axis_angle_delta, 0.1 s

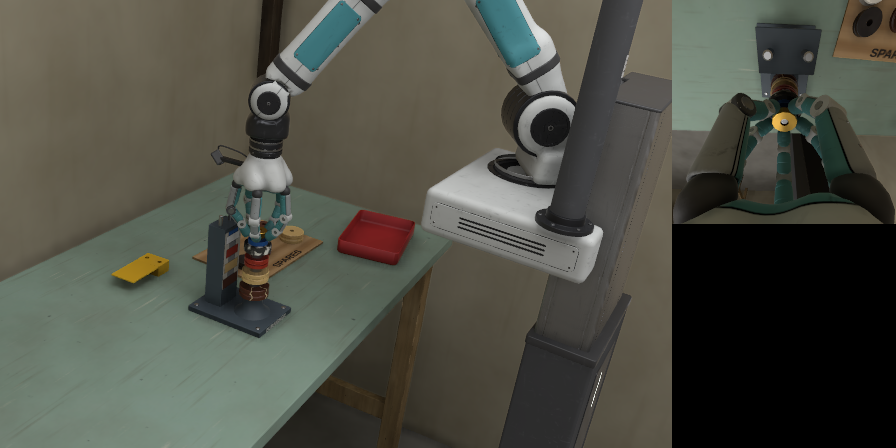R 458 262 188, 0 0 -100, -74 -68 0, 29, tips 0 -22 147, 21 -7 148, 13 18 148, -13 18 147, -21 -6 147. Camera -269 1315 789, 43 -80 -41, -85 -52 12

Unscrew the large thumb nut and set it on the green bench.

position: 0.0 0.0 0.0; rotation: 0.00 0.00 1.00 20.5; gripper: 1.4; thumb: 0.0 0.6 -0.3; index: -0.8 0.3 -0.4; middle: -0.5 -0.6 -0.5; ring: 0.5 -0.6 -0.4; little: 0.7 0.2 -0.4
